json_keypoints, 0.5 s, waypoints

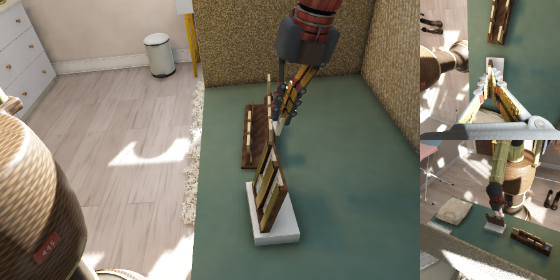R 586 358 254, -23 -9 -97, 86 45 -25, 7. Camera 691 -162 632, -36 68 -64, 92 37 -12
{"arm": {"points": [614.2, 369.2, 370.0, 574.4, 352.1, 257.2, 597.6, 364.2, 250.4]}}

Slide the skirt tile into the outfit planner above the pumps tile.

{"arm": {"points": [620.2, 344.4, 350.1, 582.7, 329.1, 236.6, 600.6, 337.0, 231.5]}}
